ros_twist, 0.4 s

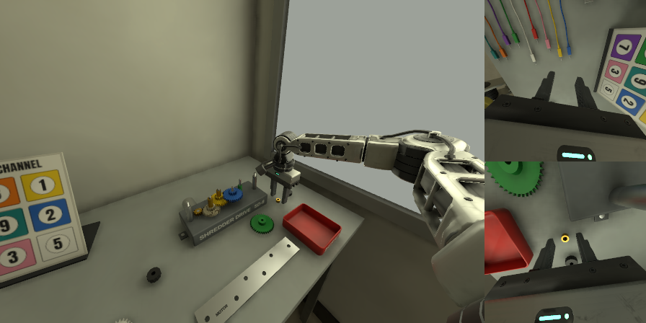R 479 -363 26, 0 0 -100, 98 20 0, 42. L 382 366 182, 0 1 -100, 98 -21 0, 40. Base. Camera 122 -40 414, 79 -39 -47, -44 -90 0

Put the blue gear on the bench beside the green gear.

right_twist: {linear: {x: 0.015, y: 0.088, z: 0.189}, angular: {x: 0.00, y: 0.00, z: 0.00}}
right_gripper: {position: 0.042}
left_twist: {linear: {x: 0.000, y: 0.000, z: 0.000}, angular: {x: 0.00, y: 0.00, z: 0.00}}
left_gripper: {position: 0.040}
cmd_vel: {linear: {x: 0.000, y: 0.000}, angular: {z: 0.000}}
